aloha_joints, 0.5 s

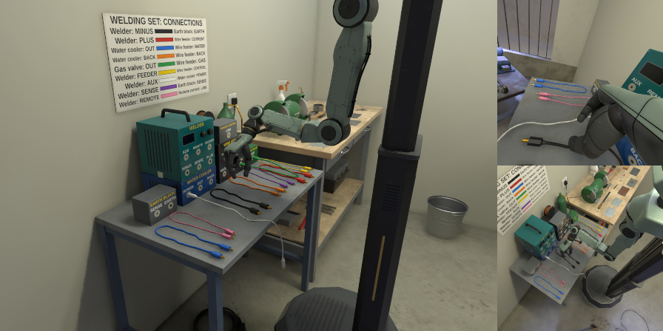R joints 9 -1 99 43 -93 -57, 454 100 944, -21 19 -96, 54 84 5, 19, tips 20 29 149, 20 82 150, 8 52 90, -13 48 80. Torso joints 836. Base. Camera -163 1213 1480, 43 -83 -37, -89 -46 0
[0.152, -0.013, 1.720, 0.744, -1.617, -0.996, 0.17, 0.020, 0.029, 0.149, 0.020, 0.082, 0.150, 0.008, 0.052, 0.090, -0.013, 0.048, 0.080, 0.836, 0.000, 0.000, 0.000]

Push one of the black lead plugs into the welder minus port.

[0.067, 0.084, 1.326, 0.763, -1.724, -1.149, 0.16, 0.020, 0.030, 0.149, 0.020, 0.082, 0.150, 0.008, 0.052, 0.090, -0.013, 0.048, 0.080, 0.836, 0.000, 0.000, 0.000]
